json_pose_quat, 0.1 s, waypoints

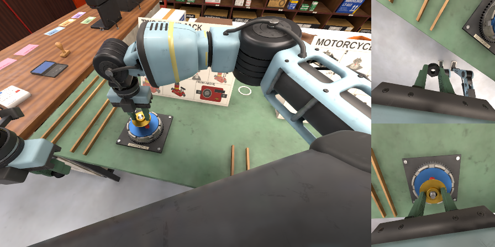R 523 46 94, 0 0 -100, -35 -94 0, 38. L 386 260 128, 0 0 -100, -17 -99 -1, 26. Base. Camera 203 -21 478, 53 -17 -83, -30 -95 0
{"right": {"position": [0.523, 0.046, 0.094], "rotation": [0.001, -0.984, 0.175, 0.002], "gripper": 0.038}, "left": {"position": [0.386, 0.260, 0.128], "rotation": [0.003, -0.996, 0.086, -0.001], "gripper": 0.026}, "base": [0.000, 0.000, 0.000]}

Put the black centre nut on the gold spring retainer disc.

{"right": {"position": [0.523, 0.046, 0.110], "rotation": [0.001, -0.984, 0.179, 0.002]}, "left": {"position": [0.392, 0.251, 0.128], "rotation": [0.004, -0.996, 0.086, -0.005], "gripper": 0.015}}
